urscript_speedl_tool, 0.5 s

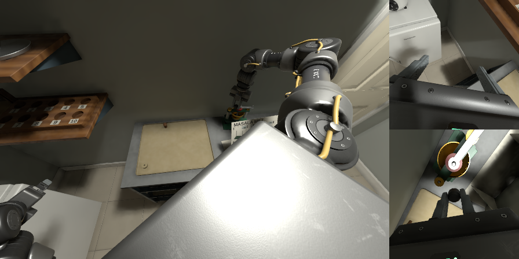R 265 578 609, 0 100 -1, 82 0 -58, 27. L -547 475 67, -61 69 38, 54 0 84, 110. Base. Head -41 54. Camera 812, 0 81 59, 100 0 0

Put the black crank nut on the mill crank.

speedl(in_tool([0.068, 0.017, -0.004, 0.00, 0.00, 0.05]), a=5) # right
rq_move(218) # right
speedl(in_tool([0.000, 0.000, 0.000, 0.00, 0.00, 0.00]), a=5) # left
rq_move(0) # left
set_base([0.000, 0.000, 0.000])
set_head([0.00, 0.00])
